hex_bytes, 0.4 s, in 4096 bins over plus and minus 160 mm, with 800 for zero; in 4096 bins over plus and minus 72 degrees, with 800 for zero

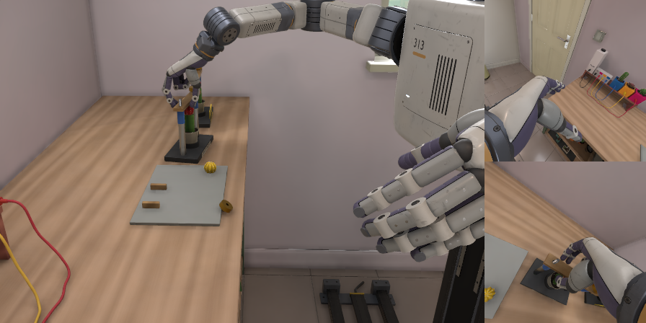R -156 360 1157, 0 100 0, -98 0 18, 34, tips 15 22 124, 23 71 125, 6 71 125, -10 40 66, -22 40 59. L 134 188 360, -66 62 43, 54 -1 84, 96, tips 15 12 123, 21 -106 124, 4 -106 125, -13 -107 122, -28 -104 102. Base. Camera 513, 0 42 91, 100 0 0

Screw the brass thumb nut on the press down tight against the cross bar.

800800800800800800C088028238008007BE8008057BE800800800800800800800800800800800800800000800800800800800800800800800800800800800800800800800800
